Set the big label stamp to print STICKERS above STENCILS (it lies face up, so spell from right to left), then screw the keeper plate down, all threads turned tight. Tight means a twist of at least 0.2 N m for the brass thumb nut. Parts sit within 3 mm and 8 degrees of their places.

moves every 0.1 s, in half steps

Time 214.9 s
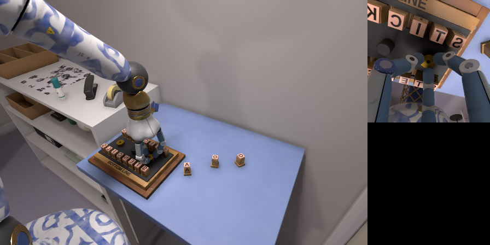C537 R466611362500600501562501421017t500483647i514508647m485508646e420496321

R501506502500620500500
R501504502500620500500
R501504502499620498500
R501504502500612497500i501500500
R501504502502572499500
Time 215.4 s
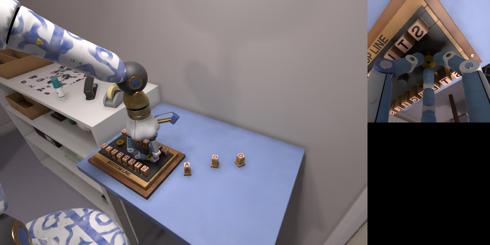C537 R466611362500600500464500407018t500483647i515509647m485509647e409503326

R501504502m502499500
R501504502500506500500
hold
R501502502i500499500
R501498502500492500500i499499500
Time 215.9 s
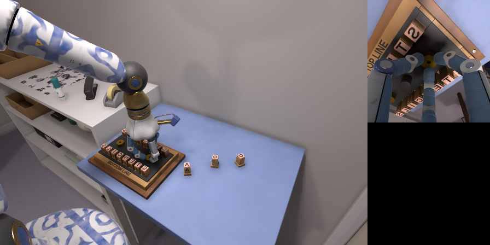C537 R466611362500600500460500408018t500483647i515509647m485509647e408504327

R501492502500476500500
R501492502500442500500i499499499m502498499e515484487
R500496500500406500500t500501500i499500499m501499499e528476484
R500500500500388500500m499500500
R500500500500384500500i500501500
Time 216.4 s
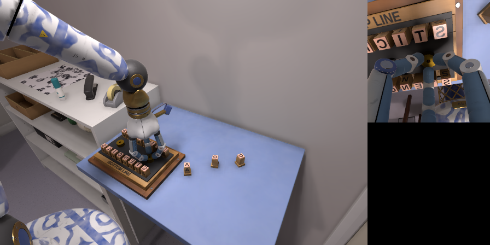C537 R466610362500600500523500403016t500483647i514508646m487507646e414499323

R500500500500386500500
R500498500498386501500
R500498500498386501500
R500500500500384500500e532486485
R499500498500386500500
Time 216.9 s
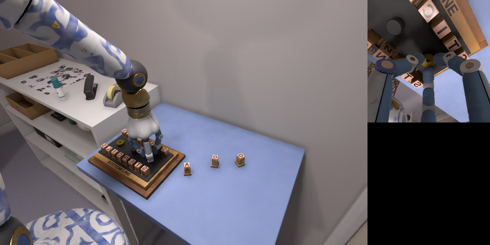C537 R466610362500600500599500486016t500484647i514508646m486508647e424493319

R500500500498386501500
R500500500498386501500
R500500500500384503500
R500500500500386503500
R500500500500386500500e523494490
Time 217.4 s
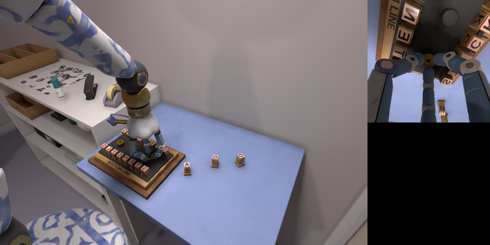C537 R467610362500600500559500581016t500484647i514508646m486508647e434490315

R500500500500386500500
R499500498500386500500
R502500499498384501500
R500500500498386501500
R498500501501386502500e519498494
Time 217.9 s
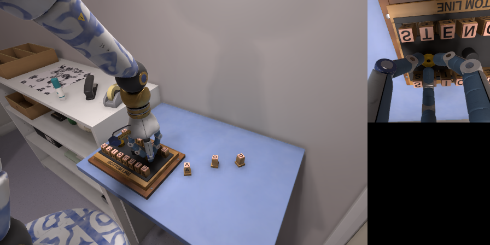C537 R467610362500600500456500590016t500484647i514508646m486508647e440489312

R500500500501386502500
R499502498500386500500
R500504500500394500500
R500506500500440500500
R500510500500494500500m500501500
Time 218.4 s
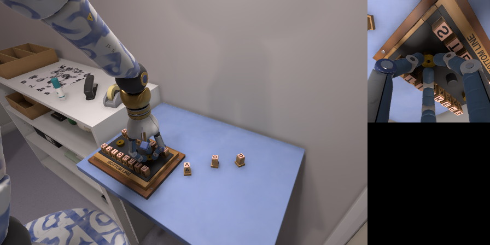C537 R467611362500600500405500531016t500484647i514509646m486507646e445489311

R500510500500552500500
R500508500500596500500
R500508500500616500500i500500501
R500508500500620500500
R500508500500620500500t500499499e469508516
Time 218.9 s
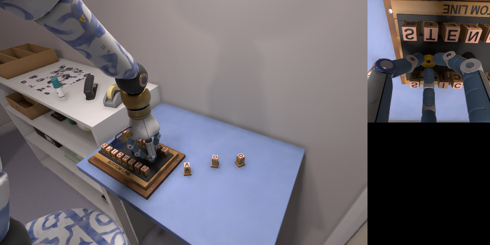C537 R467611362500600501466499594016t500484647i514508646m486508646e441489313

R500508500500618500500
R500508500500618500500
R502506499500622500500
R500506500499620498500t500504499i495498498m505497498
R499506498499620498500t500505498i494497497m507496497
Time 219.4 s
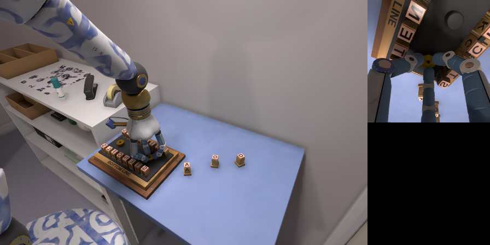C537 R467611362500600500568500574015t500484646i514507646m486508646e434491316

R502506499500620500500e466512519
R502506499500622500500t500504499i493497498
R499506498500620500500t500503499i492498497m507495496
R497506500500618500500t500504499i491497497m507495496
R498506501500618500500t500505498i491497496m509494495
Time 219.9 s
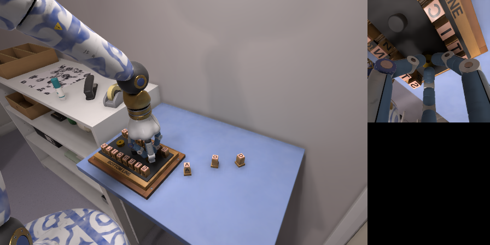C537 R467611362499600500596501473012t500486645i513506645m488508646e425493319

R498506501499620498500t500504498m508495496e456524522
R498506501500620497500t500503499i493497497m507495497
R498506501502620499500t500502499i494498497m506496497
R501506502502620499500e456532525
R500506503500618500500i495499498m505496498
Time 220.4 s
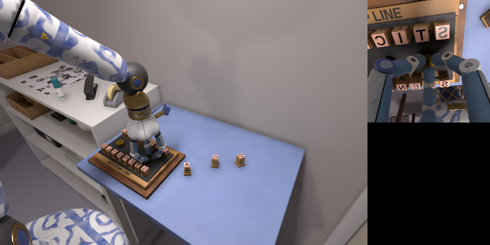C537 R466611362500600500519500402012t500486645i513506645m488508646e414499324

R501506504502618499500t500501499
R503506503502612499500t500502499i494498497m505496497
R503506503502572499500i493498497
R503506503502528499500t500503499i492497497m507494496
Rt500504499i491496496m509493496
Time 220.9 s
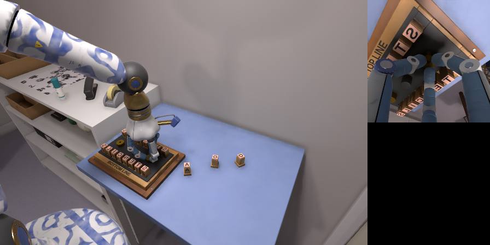C537 R466611362499600500457500410012t500487644i513506645m487509645e407505328

Rt500505498i490495495m510493495
R501504504499500498500
R501498504499492498500t500503498i492496496m509493495
R501492502500476500500t500503499m508494496
R501492502500440500500t500502499i493497497m507495496e515482487
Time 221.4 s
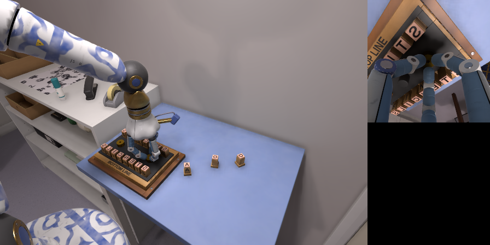C537 R466611362500600499471499404011t500487645i511506645m487507646e408504327

R501494502500406500500i494497497e527474482
R501496502500388500500t500495502i506504503m497502501
R500500500501386502500t500495503
R500500500500408500500i506504503
R500498500500454500500
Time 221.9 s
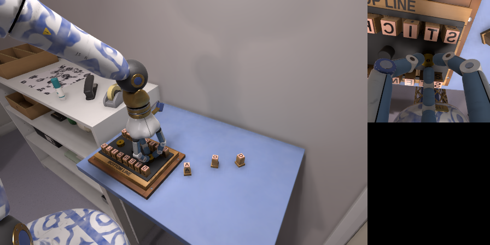C537 R467610362500600500558500419016t500484647i514508646m486508646e417497322

hold
Rm500500501
R500500500500498500500
R500500500500476500500
R500502500500444500500
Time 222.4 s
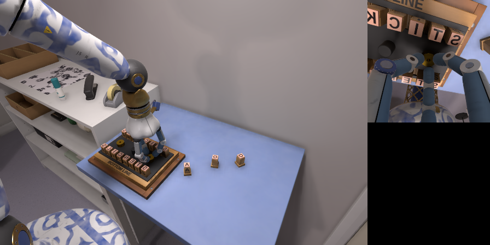C537 R466610362500600500569500428016t500484647i514508646m486508647e418496321

R500502500500414500500
R500500500500394500500
R502500499498388501500
R500500500498386501500
R500500500501386502500e529490488
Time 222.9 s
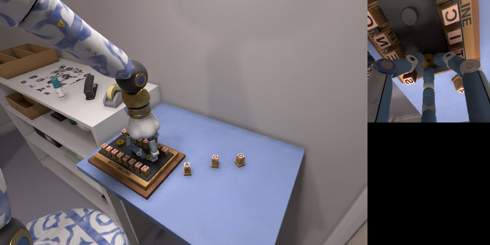C537 R467610362500600500598500520016t500484647i514508646m486508647e428492317

R499500498500386500500
R499500498500384500500
R500500500498386501500
R500500500498386501500
R500500500498386501500
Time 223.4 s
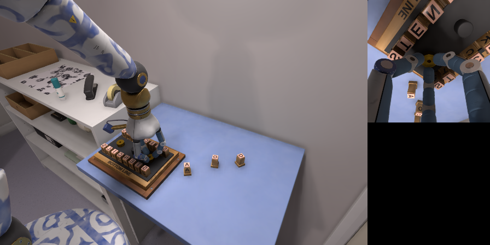C537 R466611362500600500527500596016t500484647i514508646m486508647e435490314

R500500500500386500500
R500500500500386500500
R500500500498384501500e520498493
R500500500498384501500
R500500500501386502500
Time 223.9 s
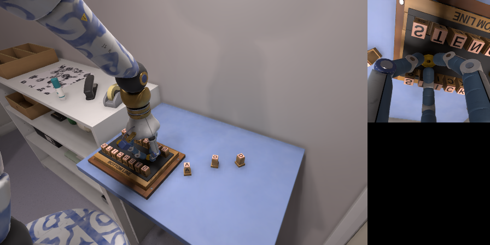C537 R467610362500600500428500569016t500484647i514508646m486508647e442489312

R499502498501386502500
R500506500500424500500
R500510500500478500500
R499512498500538500500m500502500
R499512498498586501500e478506517
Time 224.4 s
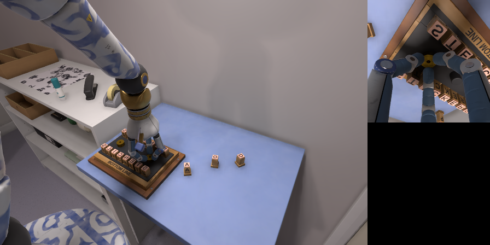C537 R467611362500600501414499550016t500484647i514507646m486508646e445489311

R499510498498610501500i500501501m500502501
R499510498499618498500
R500510497499620498500
R499512498498620501500i500502502m499501502
R500512500498620501500
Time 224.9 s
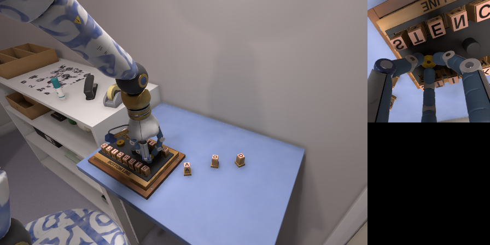C537 R467611362500600501504499600016t500484647i515507646m487509646e438490314

R500512500500620500500i500503502
R499512498499620498500
R500512497498622501500i500504501m498501502e464514523
R502512499498620501500
R500512500500620500500
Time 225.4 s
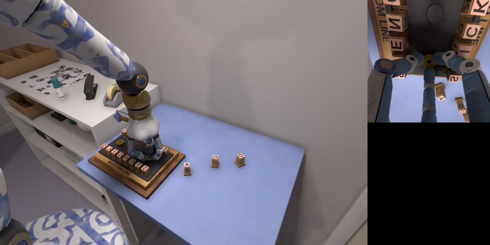C537 R467611362500600501591500542016t500483647i515507646m487509646e430492317

R500512500499620498500i499504501m497500502
R500512500500620500500i499504501
R500510500500618500500m496500502
R500510500500622500500e459524525
R501510502500622500500m496500502e456528525
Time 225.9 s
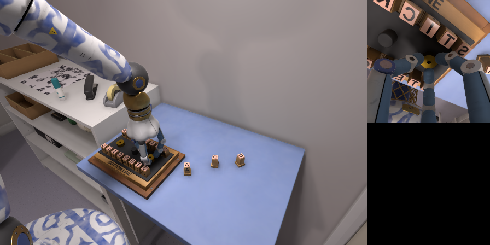C537 R466612362500600500585500447020t500483647i516511648m484509648e421496321

R502508499502618499500i498499499m498499501e457528524
R502504499502618499500t500502499i497498499m500498500e457528521
R498504501502620499500i498497499m498495500
R497506503502622499500t500506497i500498499m496495500
R498504501502620499500i500498499m495494500
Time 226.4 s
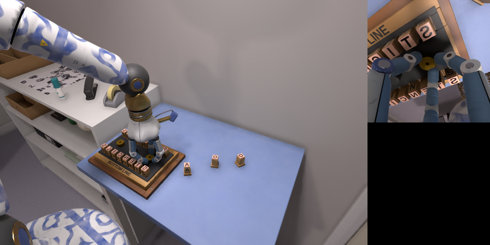C537 R467613362499600500481500402021t500480647i515509647m489515647e410503327

R500504503502586499500t500507497m494493500
R500502503502538499500m496492499
Rt500506498i497499499m499491498
hold
Rm502494498
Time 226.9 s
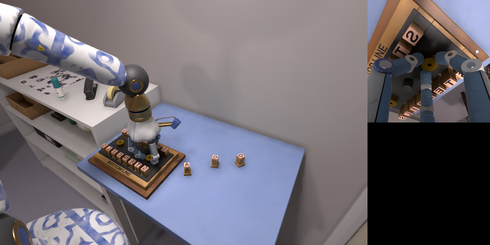C537 R467613362500600500455500411022t500483646i517510647m480505647e407506329

R500492500500494500500t500505498i496497498m504496498
R499484498500484500500i495497498m504496498
R499484498500452500500i495496498m505497498
R500492500500412500500t500501500m505502499e522476483
R501498502500392500500t500497502i500500501m503506501
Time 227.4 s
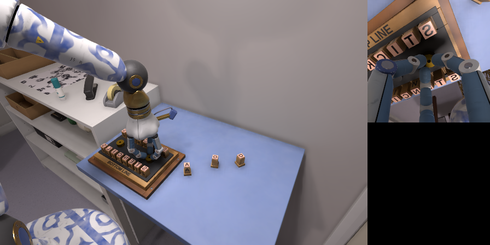C537 R466611362500600500501500400012t500487645i512506645m485503646e409502326

R500500500500388500500t500496502i502502501m501506501
R500500500500386500500
R502500499500384500500
R500500500500386500500
R500500500500388500500
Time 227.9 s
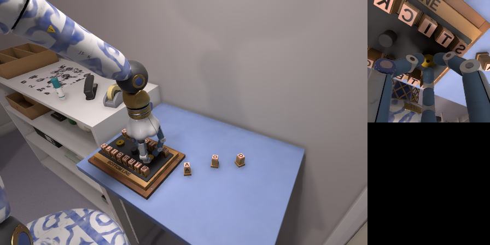C537 R466611362500600501589500454017t500484647i514508647m486508646e421495320

R500500500500388500500
R500500500498386501500e529488488
R500500500498386501500
R500500500500388500500
R499500498500388500500
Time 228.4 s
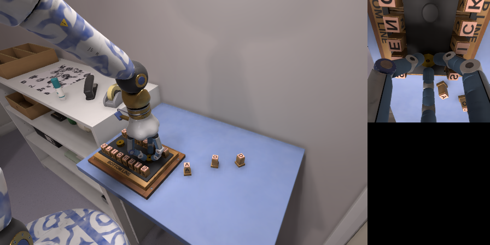C537 R467611362500600500583500556017t500484647i514508647m486508646e430492317

R499500498500386500500
R500502500498386501500
R500502500498386501500e523496496
R500506500500424500500
R500510500500478500500
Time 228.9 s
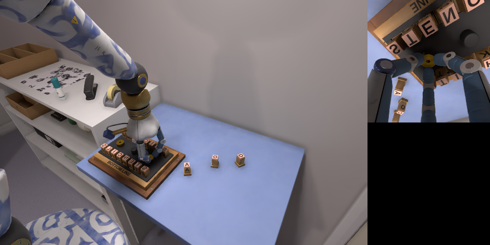C537 R466611362500600500512500599017t500484647i514509646m486508646e436490314

R502510499500538500500
R502510499500586500500
R500510500500612500500
R500508500500618500500
R501508502500620500500e463514519
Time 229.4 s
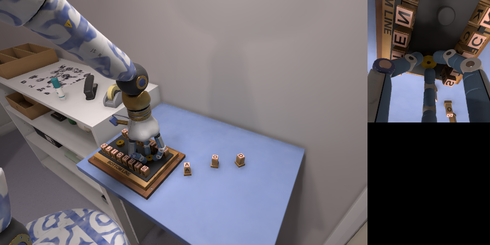C537 R466612362500600500581500558021t500481647i517507647m485510647e432491317

R501506502500620500500
R501504502502618499500t500503499i496501500
R501502502500618497500t500504499i495501500m502496500
R504502499499620498500t500504498i496504500m503495498
R504504499500620500500i496506500m504494498
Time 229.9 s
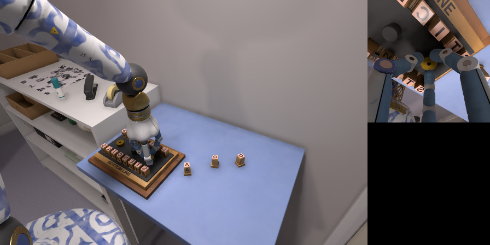C537 R466612362500600500589500455020t500482647i517501646m483511648e422495321

R503506497500620500500i496508500m505494497e457526524
R502504499500620500500t500504499i496509501m505494498
R500504500500618500500t500506498i494508499m504492497
R500502500502620499500i494506499m503491498
R498504501502620499500t500508497m499488498e455538521
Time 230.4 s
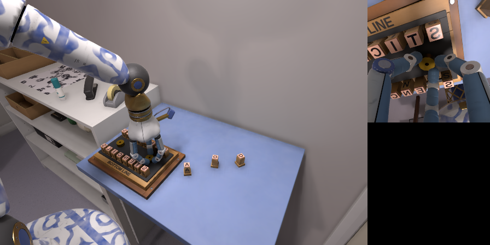C537 R467613362500600500501500400021t500480648i512513647m490515647e412502326

R498504504502618499500t500508497i501498500m498487498
R501504504502586499500t500509497i501498500m497486498
R501502504502538499500i501497500m496485498
Rt500509496i501496499m498485497
Rt500509496i501495499
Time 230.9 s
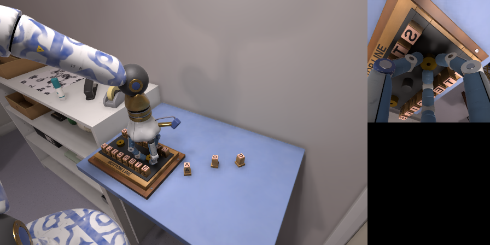C537 R466613362500600500454500411021t500482647i515512647m482506647e406507329

R500500500i501495499m502490497
R500494500500496500500t500501497i506498499m498495497
R500484497500486500500t500499497i506499498m499501498
R500484497500456500500t500498498m499504499
R500492500500418500500t500495501i501502500m499508501
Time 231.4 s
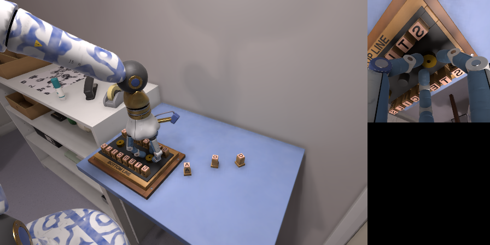C537 R466611362500600500477500403025t500482644i522510646m480503645e407505327

R500500500500396500500t500495502m499509502
R500500500500390500500t500496502e534472484
R500500500498390501500
R500500500498390501500
R500500500500390500500
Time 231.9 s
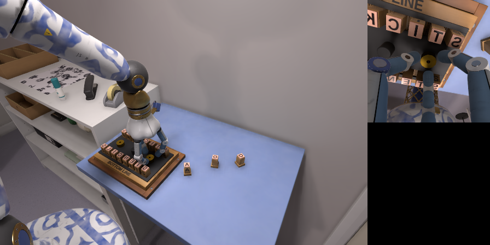C537 R467611362500600500572500431030t500477646i521511646m480511646e417497322

R500500500500390500500
R500500500500390500500
R500500500500388500500e532486485
R500500500498388501500
R500502500498390501500
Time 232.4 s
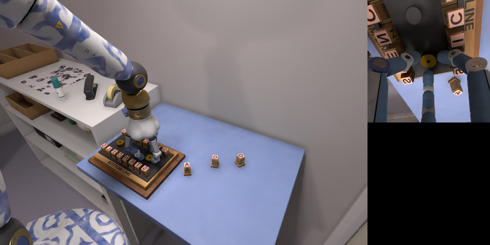C537 R467611362500600500596500529030t500477646i520511646m480511646e427493318

R500502500498390501500
R499500498500390500500
R500500500501392502500
R500500500498392501500e523496493
R500506500498422501500
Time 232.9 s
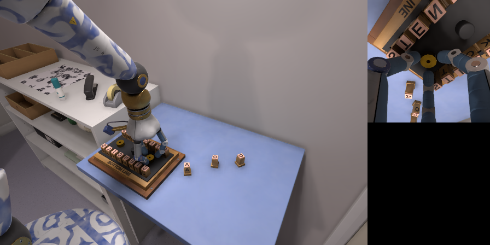C537 R467611362500600500526500596030t500477646i520511646m480511646e435490315

R500512500500468500500
R502514499
R500514500
Rm499503501
Rm498505501
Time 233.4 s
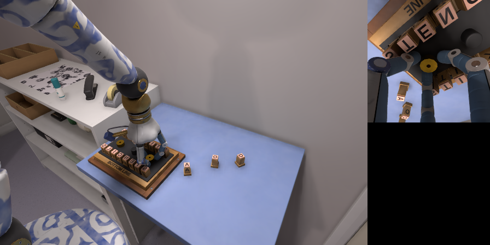C537 R466614362501600500519499598028t500478646i520511646m481507645e436491316

R500504500t500499501m498506502
Rm498507502
Rt500498501m497508502
Rt500500501i499500500m499506501
Rt500504500i496498500m499504501
Rt500505500m500503501
Rt500506500
Rt500501500i496498500
